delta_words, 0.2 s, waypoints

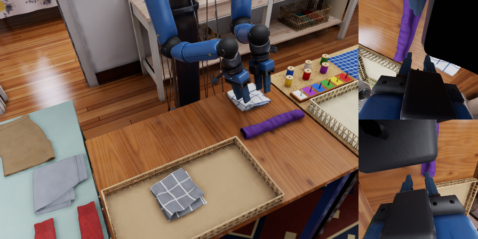R 202 743 868, 30 94 -14, 51 -28 -81, 34. L 292 742 920, 15 96 -23, -51 28 81, 34. Base. Camera 872, -5 70 72, 100 7 0

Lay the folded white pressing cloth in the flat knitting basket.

R right 3 down 4 away 36 tipaway 1 cw 2 tipleft 1 open 2 L right 5 down 5 away 32 tipaway 1 cw 2 tipleft 1 open 3 B500500500
